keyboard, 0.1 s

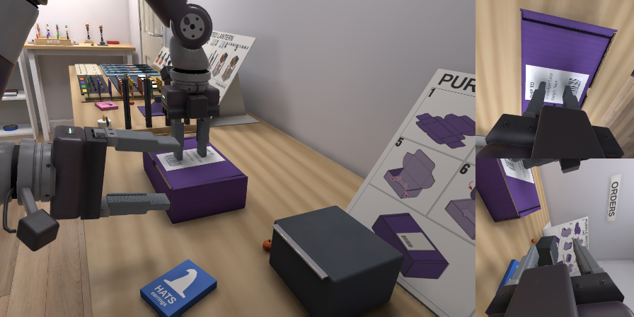R -83 189 366, 88 18 44, 16 -98 8, 70. L -76 241 570, 0 100 1, -90 0 -44, 36. Base. Camera 318, 3 40 91, 100 -6 0

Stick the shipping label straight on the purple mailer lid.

L> d1 r10 w1
